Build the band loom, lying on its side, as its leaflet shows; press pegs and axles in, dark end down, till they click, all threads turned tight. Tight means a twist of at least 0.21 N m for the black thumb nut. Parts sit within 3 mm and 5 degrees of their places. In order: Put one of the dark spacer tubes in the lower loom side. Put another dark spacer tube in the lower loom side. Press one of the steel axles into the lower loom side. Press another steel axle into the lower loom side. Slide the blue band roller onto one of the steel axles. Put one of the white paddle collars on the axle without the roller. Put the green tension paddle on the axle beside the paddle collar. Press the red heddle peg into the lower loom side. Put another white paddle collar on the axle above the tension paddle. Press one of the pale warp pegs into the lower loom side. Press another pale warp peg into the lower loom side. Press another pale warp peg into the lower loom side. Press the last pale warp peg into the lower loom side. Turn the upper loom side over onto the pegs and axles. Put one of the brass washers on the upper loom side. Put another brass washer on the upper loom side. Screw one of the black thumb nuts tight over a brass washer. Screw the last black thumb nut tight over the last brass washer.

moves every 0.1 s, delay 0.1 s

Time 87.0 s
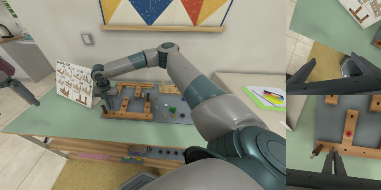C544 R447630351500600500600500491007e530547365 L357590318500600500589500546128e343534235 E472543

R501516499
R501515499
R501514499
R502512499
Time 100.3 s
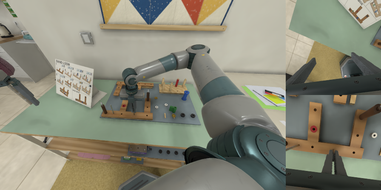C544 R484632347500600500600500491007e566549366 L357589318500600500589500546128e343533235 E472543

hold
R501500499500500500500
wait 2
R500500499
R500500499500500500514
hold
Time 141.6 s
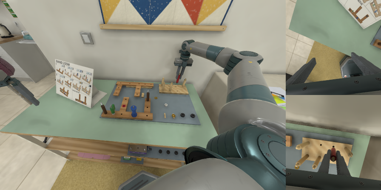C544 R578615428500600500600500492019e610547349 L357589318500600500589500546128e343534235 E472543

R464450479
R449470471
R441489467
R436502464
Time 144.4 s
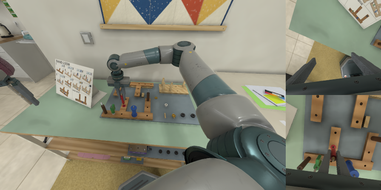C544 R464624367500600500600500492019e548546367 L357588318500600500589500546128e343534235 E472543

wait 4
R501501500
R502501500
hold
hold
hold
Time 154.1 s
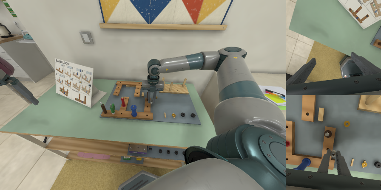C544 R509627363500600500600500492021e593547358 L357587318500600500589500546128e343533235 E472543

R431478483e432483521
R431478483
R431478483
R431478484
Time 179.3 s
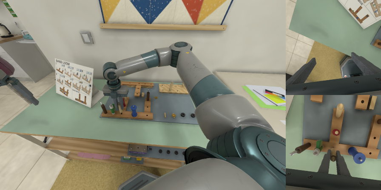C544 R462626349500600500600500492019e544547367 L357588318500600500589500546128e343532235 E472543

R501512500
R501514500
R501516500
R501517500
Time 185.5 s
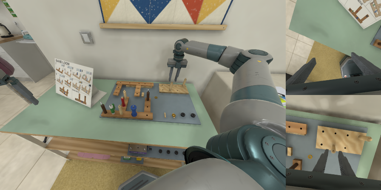C544 R561616412500600500600500492036e614548346 L357587318500600500589500546128e343532235 E472543

R500539498
R500540499
R500534499
R500523499
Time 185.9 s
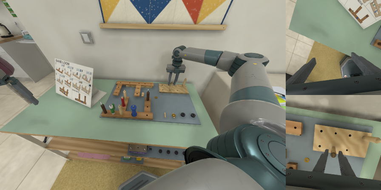C544 R561627412500600500600500492036e614551346 L357587318500600500589500546128e343532235 E472543

R500513499
hold
hold
hold
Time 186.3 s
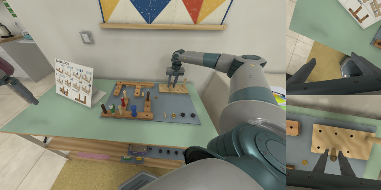C544 R561632412500600500600500492036e614553346 L357587318500600500589500546128e343532235 E472543

R500500499500499500464
hold
hold
hold
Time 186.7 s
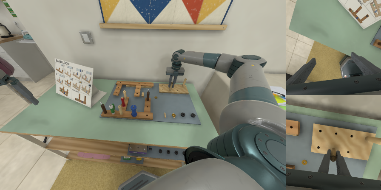C544 R561632412500600500600500493019e613553346 L357587318500600500589500546128e343532235 E472543

R500499499
R500490499
R498480497
R487472487
R474470475
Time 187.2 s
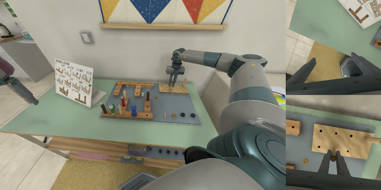C544 R560627411500600500600500493019e614552346 L357587318500600500589500546128e343532235 E472543

R461477462e498490501
R452485454e495490503
R446492448
R443495446
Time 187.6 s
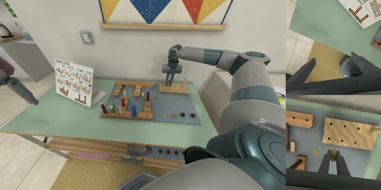C544 R547621399500600501600500492019e613549346 L357587318500600500589500546128e343532235 E472543

R443496445
R443495445
R443496445e472492517
R443496446e467491519
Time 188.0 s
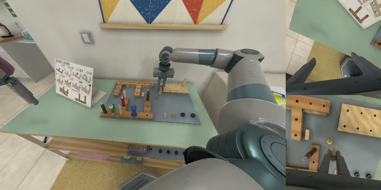C544 R529619383500600501600500492019e607548350 L357587318500600500589500546128e343532235 E472543

R444496447e462490520
R448498450e463492519
R459505460
R472513472
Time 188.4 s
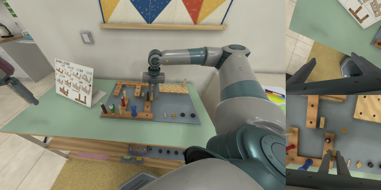C544 R514619369500600500600500493019e599546355 L357588318500600500589500546128e343532235 E472543

R485516484
R494515493
hold
R500505499
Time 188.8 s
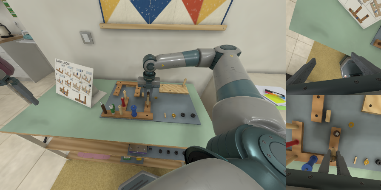C544 R508623364500600500600500493019e593547358 L357588318500600500589500546128e343532235 E472543

hold
hold
hold
R501506499
R501511499
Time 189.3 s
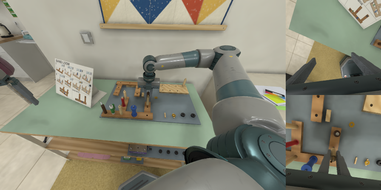C544 R508624364500600500600500493019e593548358 L357588318500600500589500546128e343532235 E472543

R501514499
R500514499
R500513499
R500512499
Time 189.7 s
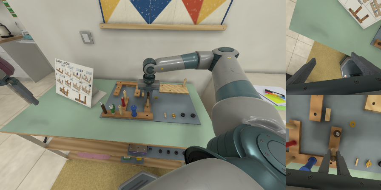C544 R508628364500600500600500493019e592549358 L357588318500600500589500546128e343532235 E472543

R500513499
R500515499
R500516499
R500516499
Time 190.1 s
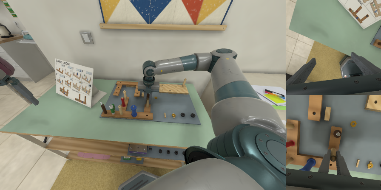C544 R508631364500600500600500493019e592551359 L357588318500600500589500546128e343533235 E472543

R500515499
R501511499
R501506499
R501502499
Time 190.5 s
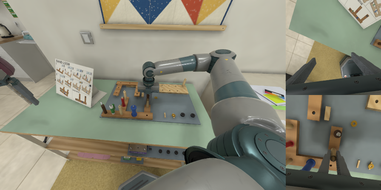C544 R508632365500600500600500493019e592552359 L357588318500600500589500546128e343533236 E472543

R501501499
hold
hold
hold
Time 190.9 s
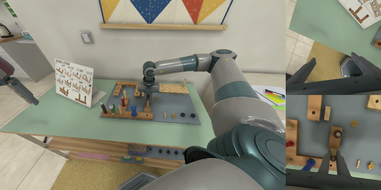C544 R508631364500600500600500493019e592552359 L357588318500600500589500546128e343532235 E472543

R500500499
hold
R500501499500501500514
hold
hold
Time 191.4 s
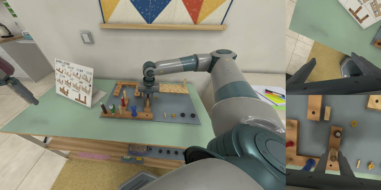C544 R508632364500600500600500492033e592552359 L357588318500600500589500546128e343532235 E472543

hold
R500499499
R500491499
R501480499e500488499
R501463500e501480498
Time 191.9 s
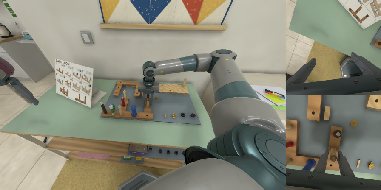C544 R508631364500600500600500492033e592552359 L357588318500600500589500546128e343532235 E472543

R503449501e504473496
R509440506
R519440512500500500503
R532451522
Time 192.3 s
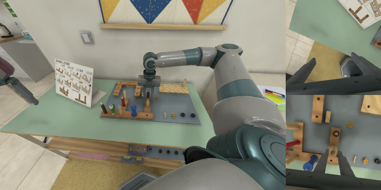C544 R510615365500600500600500492033e595543357 L357588318500600500589500546128e343532235 E472543

R545466531
R553482537e536500480
R558494540e536504479
R559500542
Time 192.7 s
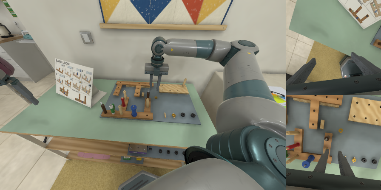C544 R520604373499600500600501492034e603541352 L357587318500600500589500546128e343532235 E472543

R560503543
R560504543
R560505542
R560505542
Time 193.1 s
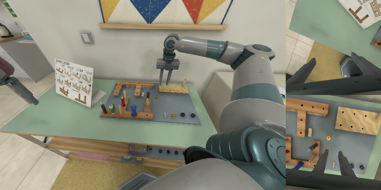C544 R539604386499600499600501492036e613544346 L357587318500600500589500546128e343532235 E472543

R560505542e516505488
R560505543e512502491 Le500502502
R561505543
R560504543
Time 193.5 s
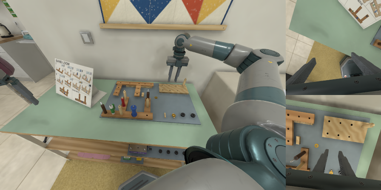C544 R560606401499600499600501492036e620547341 L357588318500600500589500546128e343533235 E472543

R560504542
R560504542
R559505542
R556506541
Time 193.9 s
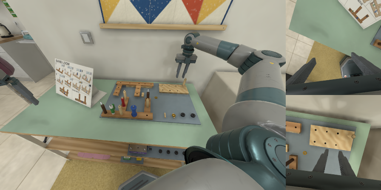C544 R578607415499600499600501492036e619548341 L357588318500600500589500546128e343533235 E472543

R551508537
R537515527
R522521516
R509521507e497504502
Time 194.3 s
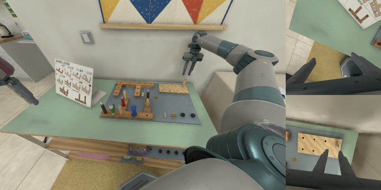C544 R593609425499600499600501492036e616548344 L357588318500600500589500546128e343533235 E472543

R503516502e499500500
R500509500e500498499
hold
hold
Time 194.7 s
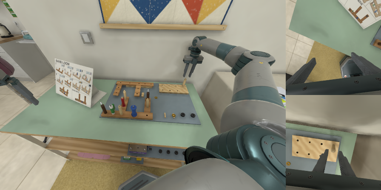C544 R595615427500600500600500492036e616549344 L357588318500600500589500546128e343533235 E472543

hold
hold
R500508499
R500517499
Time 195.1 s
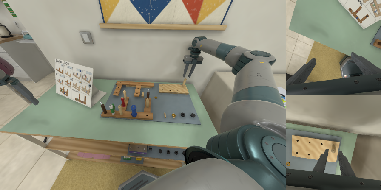C544 R595615427500600500600500492036e616549344 L357587318500600500589500546128e343533235 E472543

R500531499
R500539499
R500539499
R500534499
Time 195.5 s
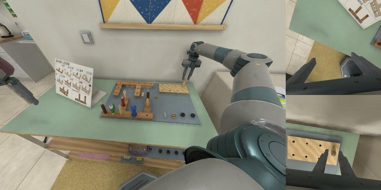C544 R595626427500600500600500492036e615552345 L357587318500600500589500546128e343533235 E472543

R500523499
R500514499
hold
hold
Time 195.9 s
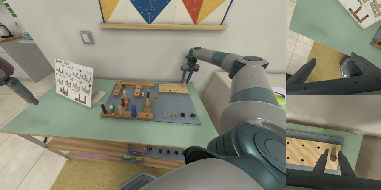C544 R595632427500600500600500492036e615554345 L357587318500600500589500546128e343533235 E472543

hold
R500500499500500500464
hold
hold
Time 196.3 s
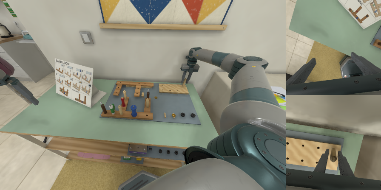C544 R595632427500600500600500492019e615555345 L357587318500600500589500546128e343533235 E472543

hold
R500498498
R500490498
R498480497
R487472487
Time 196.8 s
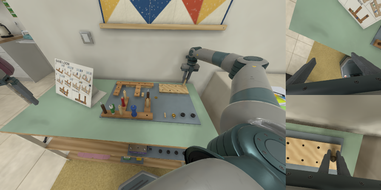C544 R595630427500600500600500492019e616554344 L357587318500600500589500546128e343533235 E472543

R474470475
R460477461
R452486453
R446493448
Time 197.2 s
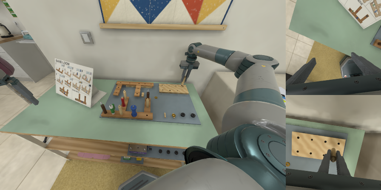C544 R585622418500600501600500492019e621552340 L357587318500600500589500546128e343533235 E472543

R444496446
R443497445e506497494
R443498444e502496498
R443498444e499495501
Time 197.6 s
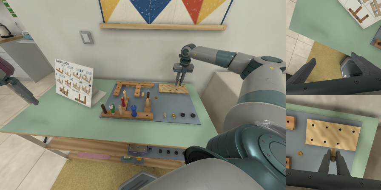C544 R567621402501600501600500492019e624551338 L357588318500600500589500546128e343533235 E472543

R442498444
R442498444
R442499444
R443499444
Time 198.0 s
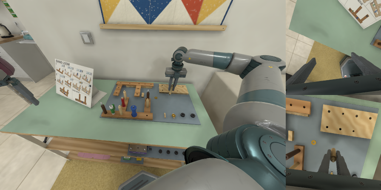C544 R549620385500600501600500492019e621551340 L357588318500600500589500546128e343533235 E472543

R443499444e476492519
R443498444
R442498444
R442498444
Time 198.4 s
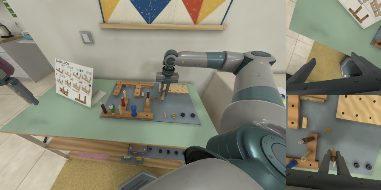C544 R532619368500600501600500492019e613548346 L357587318500600500589500546128e343533235 E472543

R443498445
R444498446
R448500449e447490527
R460507460
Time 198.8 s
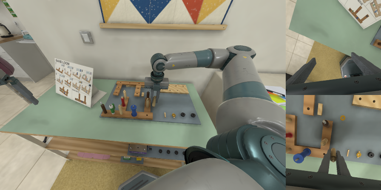C544 R514618352500600501600500492019e598546355 L357587318500600500589500546128e343533235 E472543

R473514472
R486517484
R494515492
hold
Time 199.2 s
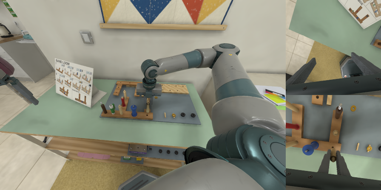C544 R507622346500600500600500492019e591546359 L357587318500600500589500546128e343533235 E472543

hold
hold
R500501500
hold
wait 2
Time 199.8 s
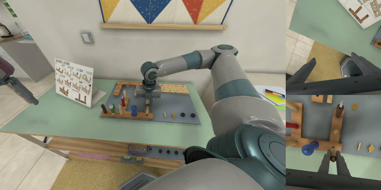C544 R507623345500600500600500492019e590547359 L357587318500600500589500546128e343533235 E472543

R500506500
R500511500
R500514500
R501514500
R501513499
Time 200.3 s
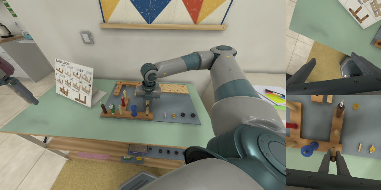C544 R507626346500600500600500492019e590548359 L357587318500600500589500546128e343533235 E472543

R501512499
R501513499
R500514499
R500516499
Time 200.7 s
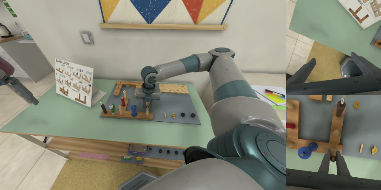C544 R507629346500600500600500492019e590550360 L357587318500600500589500546128e343533235 E472543

R500516499
R501515499
R501510499
R501504499
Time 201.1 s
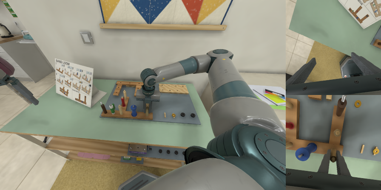C544 R507632346500600500600500492019e589552360 L357587318500600500589500546128e343533236 E472543

R501499499
R501497499
hold
hold
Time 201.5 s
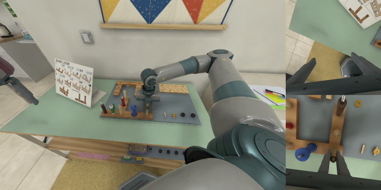C544 R507632345500600500600500492019e590552360 L357587318500600500589500546128e343533235 E472543

hold
hold
hold
R500501499
hold
